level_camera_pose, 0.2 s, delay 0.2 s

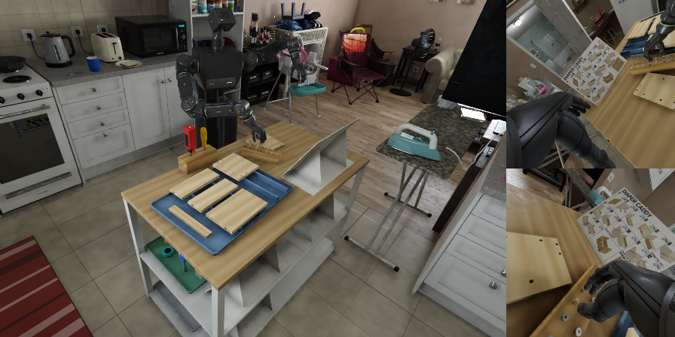R 82 757 1353, 0 100 0, 97 0 -23, 22, tips 13 22 105, 20 57 105, 5 56 105, -8 34 56, -18 33 50. L 290 527 1714, -1 100 0, -45 0 89, 81, tips 13 10 103, 18 -89 104, 3 -90 105, -11 -90 102, -24 -88 86. Base. Camera 1646, 4 57 82, 100 -7 0
R520689588500600500597500477022t500500500i500500500m500500500r500500500l500500500 L572632678499600500455500589081t500500500i500500500m500500500r500500500l500500500 B500500500

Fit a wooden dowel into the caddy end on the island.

R521696589500600500597500477022
